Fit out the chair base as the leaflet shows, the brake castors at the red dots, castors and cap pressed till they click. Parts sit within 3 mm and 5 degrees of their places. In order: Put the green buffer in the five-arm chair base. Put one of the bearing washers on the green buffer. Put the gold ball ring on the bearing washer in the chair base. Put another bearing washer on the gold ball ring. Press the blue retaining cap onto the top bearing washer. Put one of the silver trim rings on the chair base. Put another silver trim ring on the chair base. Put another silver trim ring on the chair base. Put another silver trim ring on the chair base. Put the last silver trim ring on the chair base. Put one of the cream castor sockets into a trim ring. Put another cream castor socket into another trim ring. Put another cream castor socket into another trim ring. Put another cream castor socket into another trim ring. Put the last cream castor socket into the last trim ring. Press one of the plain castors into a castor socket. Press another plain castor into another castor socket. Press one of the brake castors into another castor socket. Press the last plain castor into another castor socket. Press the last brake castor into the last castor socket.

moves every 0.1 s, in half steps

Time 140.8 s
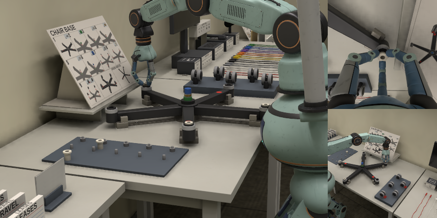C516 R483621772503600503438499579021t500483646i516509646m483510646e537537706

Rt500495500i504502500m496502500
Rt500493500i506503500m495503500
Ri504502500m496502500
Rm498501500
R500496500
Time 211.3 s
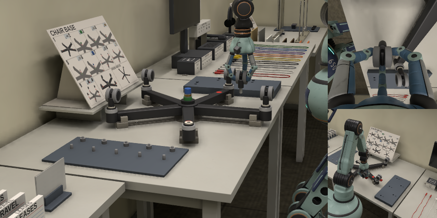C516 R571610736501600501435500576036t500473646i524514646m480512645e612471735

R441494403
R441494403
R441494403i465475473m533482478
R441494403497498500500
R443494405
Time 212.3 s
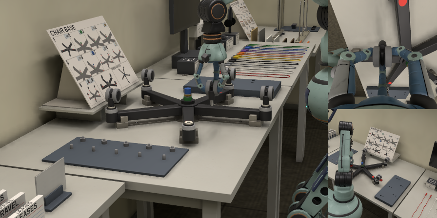C516 R539607684501600500435501576036t500472646i524514646m481512645e596484712

R443494405
R443494405
R444496409
R450498418
R462504436497500500500
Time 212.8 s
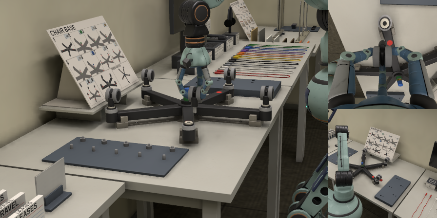C516 R524605659501600499435501576036t500473646i524514646m480512645e587498698

R475508457
R486506480
Ri464474473m530482480
hold
R500500500499500501500
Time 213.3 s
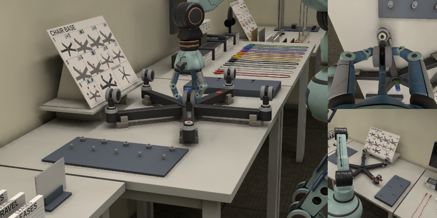C516 R521606653501600498435502576036t500472646i524514646m480512645e585503695

R500500500
hold
R500500500
R500506494497502500500t501532482i464474472m529482481
R499512490496504501500
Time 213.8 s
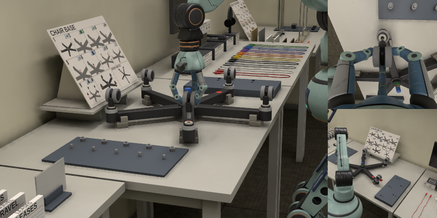C516 R521608652501600497436503577036t500473646i524514646m480512645e585503695

R497512491496502501500
R499508493t501531483
R500506497
R500508500
R500514500
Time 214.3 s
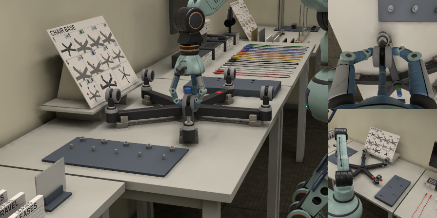C516 R520610651500600495436504577036t500473646i524514646m480512645e584504694

R500518500
R500512500t501531483m529482482
hold
hold
R500508500
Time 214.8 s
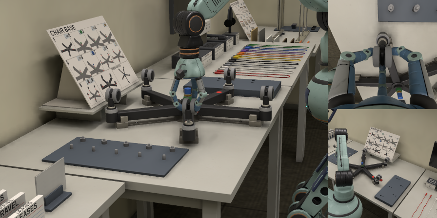C516 R520613651500600495436504577036t500473646i524514646m480512646e584505694

R500518500503500500500
R500522500
R500518500
R500520500t501531483i464473471m528483482
R500524500t501531483i464474472
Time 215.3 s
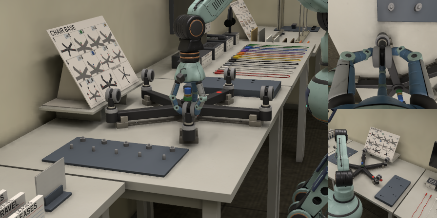C516 R520616651500600496436503577036t500472645i524514645m480511645e583507693

R500524500t500530485i463479475m534480475
R500520500
R500512500
R500502500
R500496500
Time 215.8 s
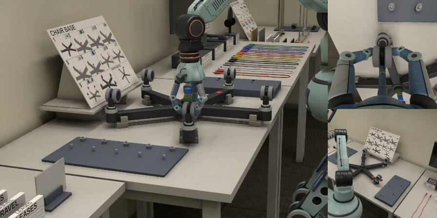C516 R521615651500600496436503577036t500472645i524514645m480511645e583507693

R500492500
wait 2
Rt500524490i471483483m527485483
Rt500508497i489494496m510494496
Rt500499500i501500500m499500500
Rt500497500i502501500m498501500
Rt500496500i504502500m496502500
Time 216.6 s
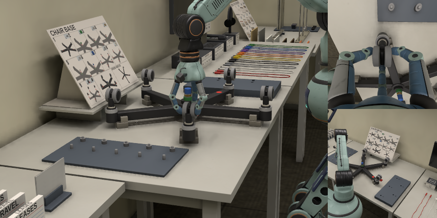C516 R520615651500600496436503577041t500469646i526515646m478512646e583507693

Rt500494500i505503500m491506500
Rt500493500m490506500
Rt500498500
R500500500i501500500m497502500
R501486501
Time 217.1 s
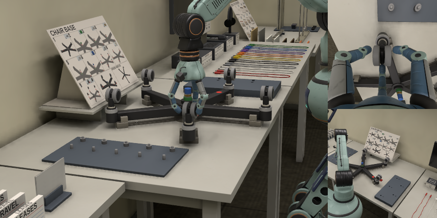C516 R520614651500600496436503577057t500463646i531518646m468518646e583506693

R501470501m501499500
R500450500
R500436500
R500428500
R500432500
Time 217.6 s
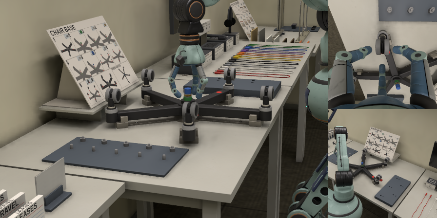C516 R520600651500600496436503577055t500465646i531518646m469518646e587500696

R500448500
R500464500
R500484500
hold
R500500500
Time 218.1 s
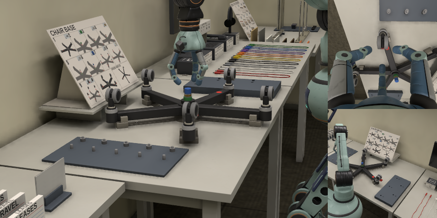C516 R521592651500600496436503577055t500465646i531518646m469518646e589497697

hold
hold
hold
hold
hold
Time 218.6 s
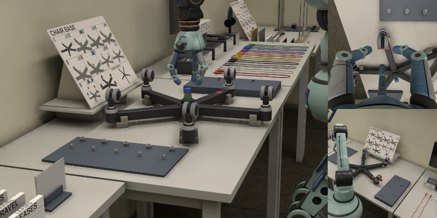C516 R521592651500600496436503577055t500465646i531518646m469518646e589497697

hold
hold
hold
hold
hold
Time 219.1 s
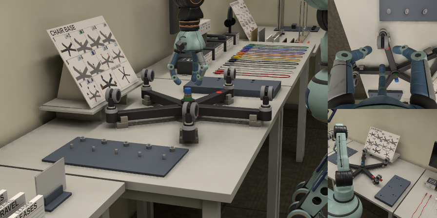C516 R521592651500600496436503577055t500465646i531518646m469518646e589497697

done
